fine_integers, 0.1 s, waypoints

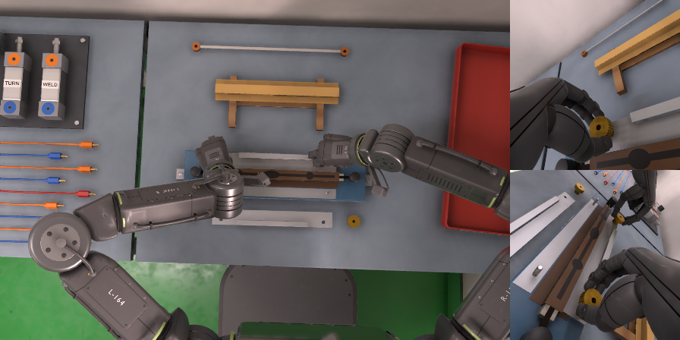R 452 -42 68, 0 -3 -100, 8 100 -3, 18, tips 16 24 104, 21 53 104, 6 57 104, -8 36 47, -18 35 43. L 455 188 68, -1 -1 -100, -93 -35 2, 20, tips 13 -23 104, 19 -57 105, 5 -55 105, -9 -36 48, -18 -35 44. Base. Camera 301 108 1240, 11 1 -99, 3 -100 0
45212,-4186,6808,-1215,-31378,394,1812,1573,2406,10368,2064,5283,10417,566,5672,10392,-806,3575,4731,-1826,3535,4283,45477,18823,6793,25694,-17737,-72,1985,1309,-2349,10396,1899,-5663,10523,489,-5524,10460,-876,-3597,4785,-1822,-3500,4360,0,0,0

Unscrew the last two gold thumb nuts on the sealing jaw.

45601,-4153,6852,9120,-30061,43,330,1164,4904,9268,1864,4227,10062,468,4171,9752,-817,3567,4740,-1790,3503,4281,45619,18686,6872,28964,-11770,-132,526,1708,-4896,9396,1752,-4010,9973,489,-4276,9911,-896,-3570,4820,-1793,-3511,4370,40,3,1
